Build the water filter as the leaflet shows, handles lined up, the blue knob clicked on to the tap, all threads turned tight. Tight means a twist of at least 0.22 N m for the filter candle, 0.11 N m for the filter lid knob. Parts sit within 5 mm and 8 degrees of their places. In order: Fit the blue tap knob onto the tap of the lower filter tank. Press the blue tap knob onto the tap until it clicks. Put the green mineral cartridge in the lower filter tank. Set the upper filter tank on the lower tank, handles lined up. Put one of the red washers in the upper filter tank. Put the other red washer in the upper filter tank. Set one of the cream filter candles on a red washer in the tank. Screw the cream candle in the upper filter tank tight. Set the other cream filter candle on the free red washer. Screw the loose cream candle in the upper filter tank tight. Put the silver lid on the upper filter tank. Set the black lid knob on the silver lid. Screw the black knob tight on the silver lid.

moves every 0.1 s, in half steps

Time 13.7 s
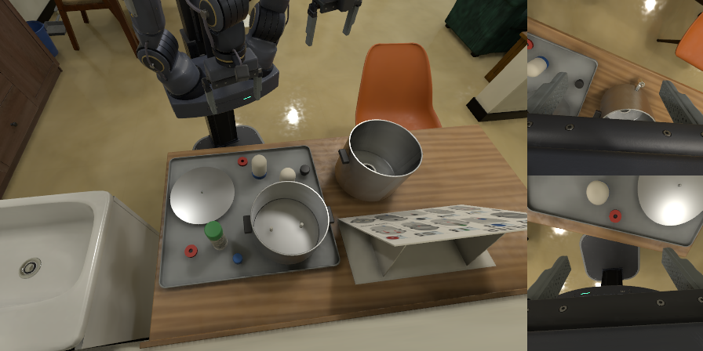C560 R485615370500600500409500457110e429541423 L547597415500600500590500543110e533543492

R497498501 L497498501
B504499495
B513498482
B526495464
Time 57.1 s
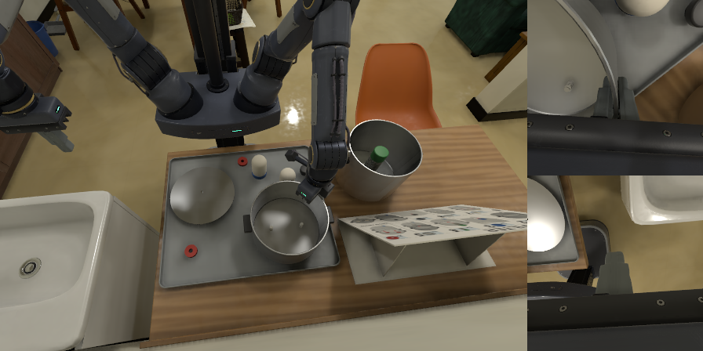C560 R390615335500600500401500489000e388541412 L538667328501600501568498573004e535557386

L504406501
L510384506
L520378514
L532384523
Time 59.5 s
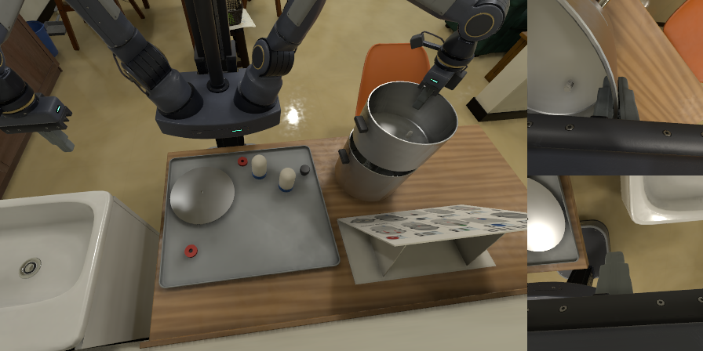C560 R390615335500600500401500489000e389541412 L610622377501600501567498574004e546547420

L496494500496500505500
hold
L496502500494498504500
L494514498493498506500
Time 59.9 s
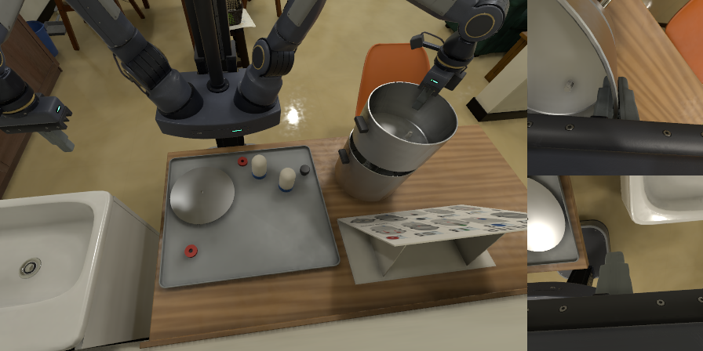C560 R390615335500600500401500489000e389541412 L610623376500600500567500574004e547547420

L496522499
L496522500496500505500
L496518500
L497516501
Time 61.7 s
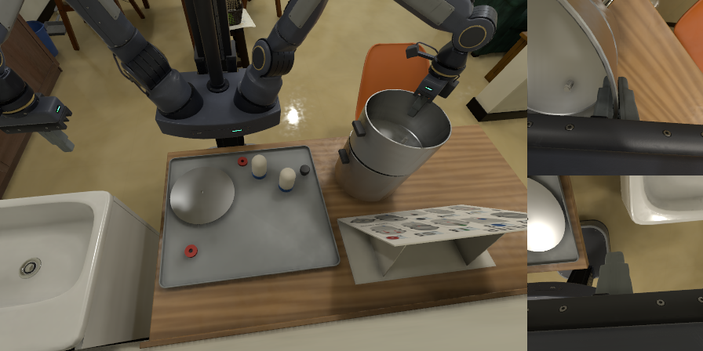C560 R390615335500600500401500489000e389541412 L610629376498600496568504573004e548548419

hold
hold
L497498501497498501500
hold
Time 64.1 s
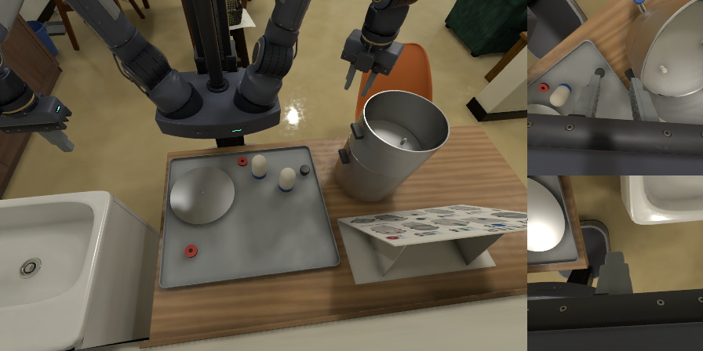C560 R390615335500600500401500489000e389541411 L559608374503600504578500438039e538544447

L396548498501590498500
L396546497501588498503
L394546496501592496500
L397546495501590496500
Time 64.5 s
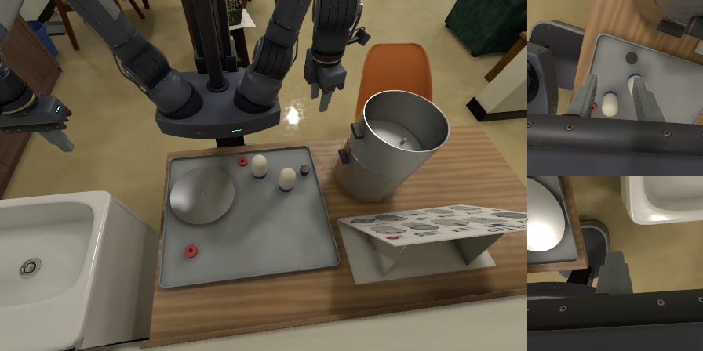C560 R390615335500600500401500489000e389541411 L537618373508600502524499403042e539545449

L394548496501590498500
L397546495499588497505
L395546494499590497500
L391548494499590497503
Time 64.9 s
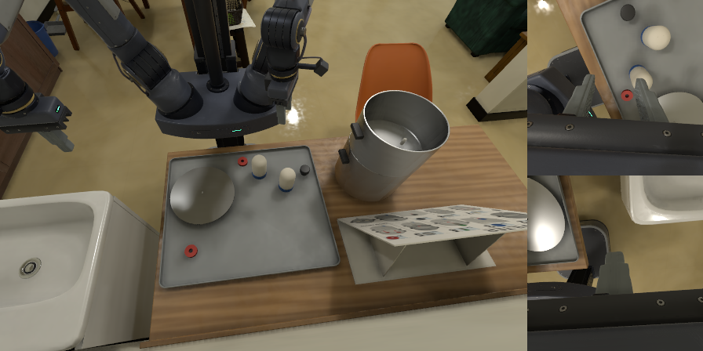C560 R390615335500600500401500489000e389541411 L515628372510599496461500408050e540544443

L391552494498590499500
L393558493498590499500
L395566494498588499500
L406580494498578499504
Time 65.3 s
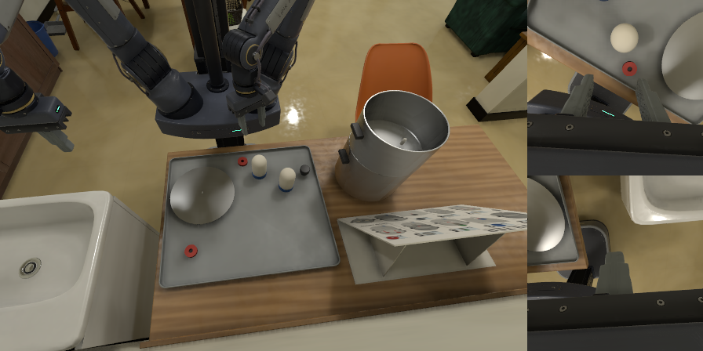C560 R390615335500600500401500489000e389541411 L493641371507599489413501451054e536542427

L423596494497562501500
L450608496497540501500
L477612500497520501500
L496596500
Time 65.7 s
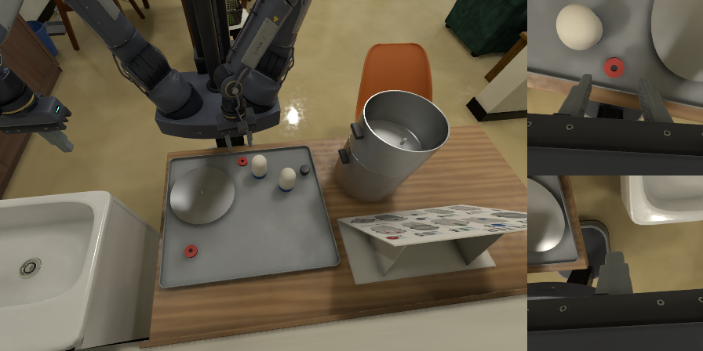C560 R390615335500600500401500489000e389541412 L484664370504599487403501475054e525544405

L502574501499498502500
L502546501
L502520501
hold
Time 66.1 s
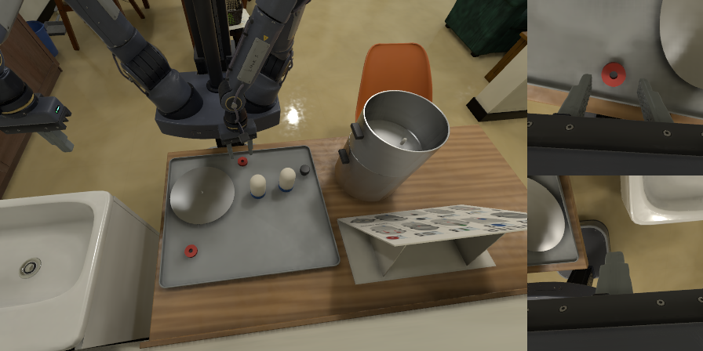C560 R390615335500600500401500489000e389541412 L484672370504599486403500474054e518547395

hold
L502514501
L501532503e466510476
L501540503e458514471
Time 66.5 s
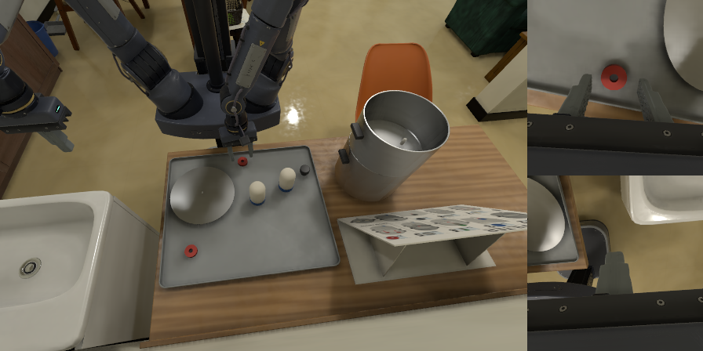C560 R390615335500600500401500489000e389541412 L484675370504599486403500474054e515548393

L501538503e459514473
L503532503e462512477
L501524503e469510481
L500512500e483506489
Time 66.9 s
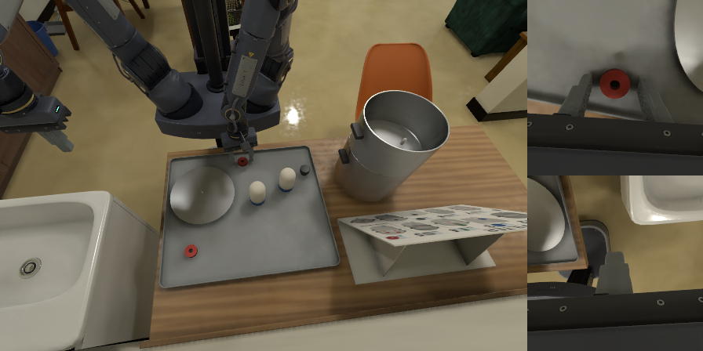C560 R390615335500600500401500489000e389541412 L484683370504599487403500474054e507551388

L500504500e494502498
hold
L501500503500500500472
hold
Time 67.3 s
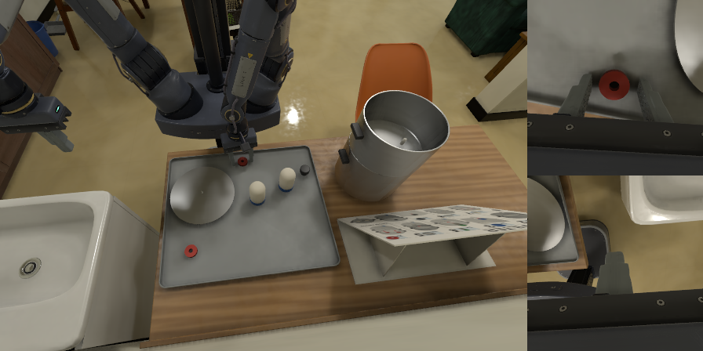C560 R390615335500600500401500489000e389542412 L484683370504599486403500474054e506551388

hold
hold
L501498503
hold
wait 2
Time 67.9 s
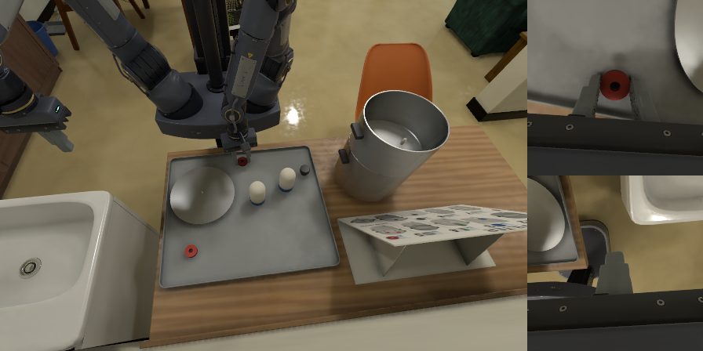C560 R390615335500600500401500489000e389542412 L484683370504599486403500474034e506551388

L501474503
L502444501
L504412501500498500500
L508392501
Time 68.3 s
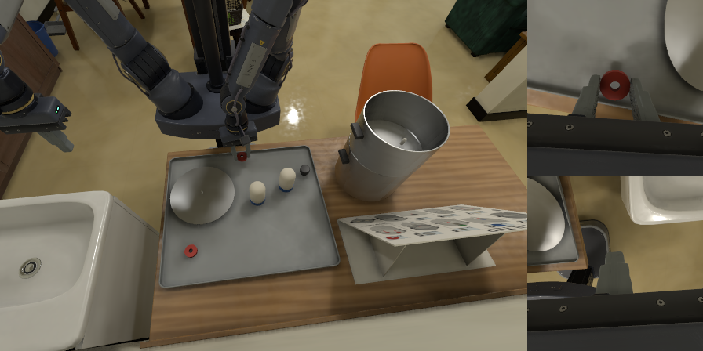C560 R390615335500600500401500489000e389542412 L484673370504599486404500473034e518547396

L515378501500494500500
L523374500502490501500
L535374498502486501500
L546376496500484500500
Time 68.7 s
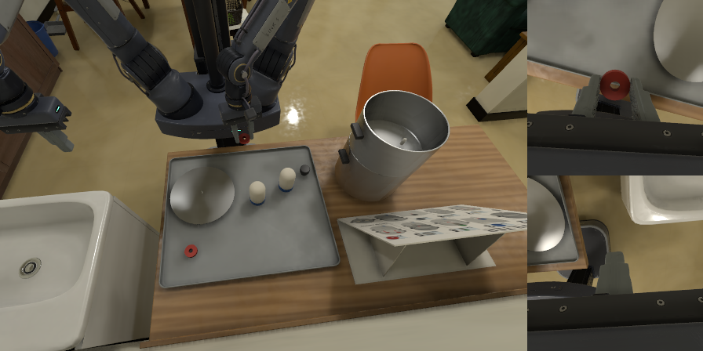C560 R390615335500600500401500489000e389542412 L489647369504599487405500467034e534542419

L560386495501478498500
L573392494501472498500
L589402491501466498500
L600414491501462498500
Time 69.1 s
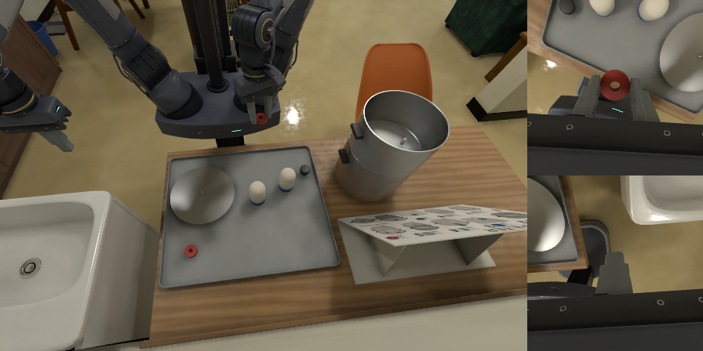C560 R390615335500600500401500489000e389542411 L504624368507599488413500451034e540544439

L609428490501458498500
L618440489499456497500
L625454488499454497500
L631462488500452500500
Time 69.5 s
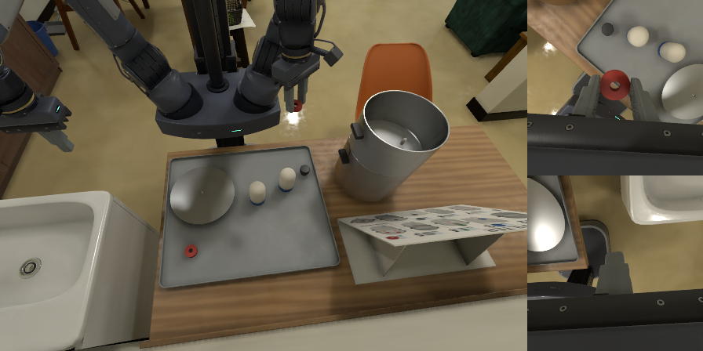C560 R390615335500600500401500489000e389542411 L527611366510599491432500427034e540545447

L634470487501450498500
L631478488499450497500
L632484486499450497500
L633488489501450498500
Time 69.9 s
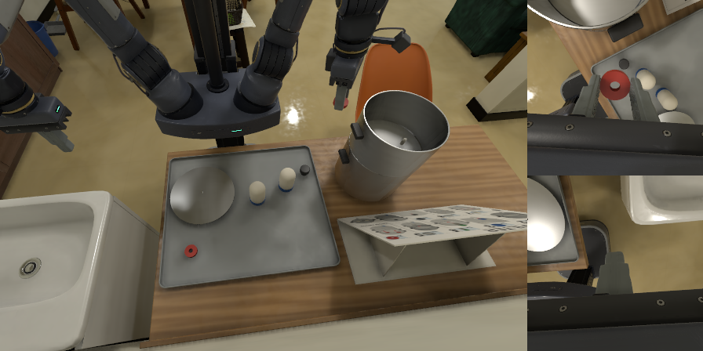C560 R390615335500600500401500489000e389542412 L554606363513599495462500408034e539544444

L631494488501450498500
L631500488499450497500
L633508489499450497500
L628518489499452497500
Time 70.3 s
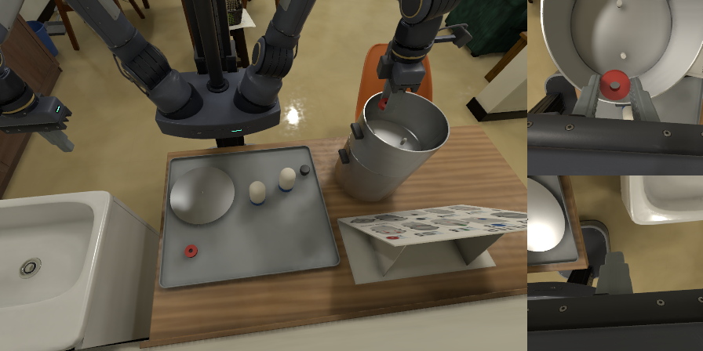C560 R390615335500600500401500489000e389542412 L581606360514599500496500400034e540543431

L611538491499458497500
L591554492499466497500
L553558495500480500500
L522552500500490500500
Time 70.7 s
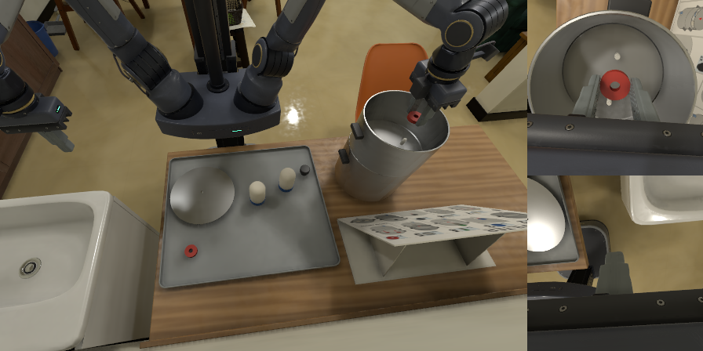C560 R390615335500600500401500489000e389542412 L600616358514599503521500402034e544547418

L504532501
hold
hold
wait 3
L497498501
